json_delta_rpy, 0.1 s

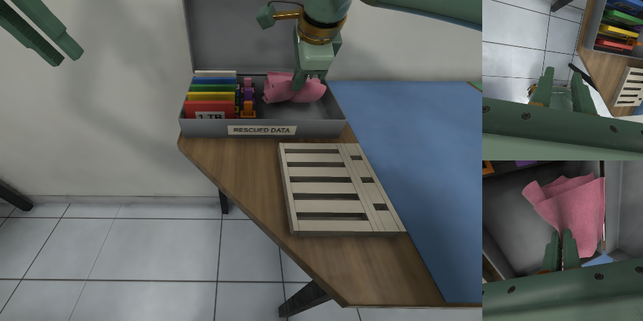R 728 -123 77, 38 -1 -92, 92 0 38, 4. L 600 245 188, 17 -26 -95, -5 -96 26, 26. Base. Head 0 49. Camera 308 0 294, 66 0 -75, 0 -100 0

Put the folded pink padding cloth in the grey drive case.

{"right": {"position": {"x": -6.6, "y": 0.0, "z": -5.7}, "rotation": {"roll": -0.1, "pitch": 0.6, "yaw": 0.1}, "grip": 0.00}}
